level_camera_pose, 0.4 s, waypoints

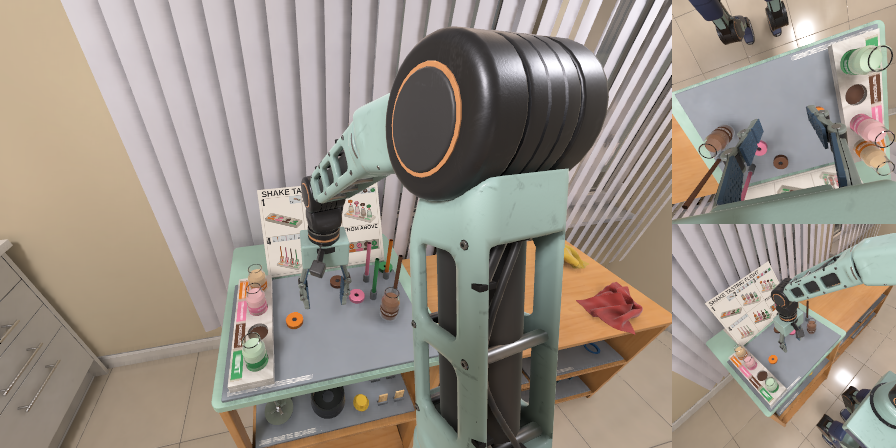R -26 519 446, -1 100 -1, -99 -1 -16, 74. Base. Camera 699, 0 57 82, 100 0 0
R494630362499600499401499484074 B500500500

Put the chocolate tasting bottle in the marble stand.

R527633376500600500401500484074
